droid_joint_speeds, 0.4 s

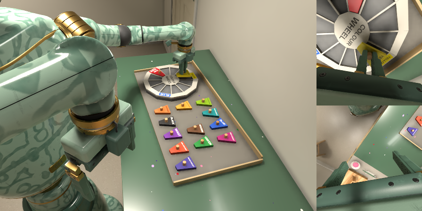R joints 126 17 -97 99 -96 106 -134, 411 -27 378, 0 0 -100, 0 100 0, 110. L joints -25 59 45 70 97 -109 -19, 206 724 78, -1 0 -100, 25 97 0, 11. Torso joints 340. Base. Camera 616 -193 749, -39 63 -67, 86 51 -1

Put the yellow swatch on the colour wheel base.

[0.00, 0.00, 0.00, 0.00, 0.00, 0.00, 0.00, 0.00, 0.03, 0.00, -0.03, -0.05, -0.02, 0.03, -0.05, 1.00, 0.000, 0.000, 0.000, 0.000]
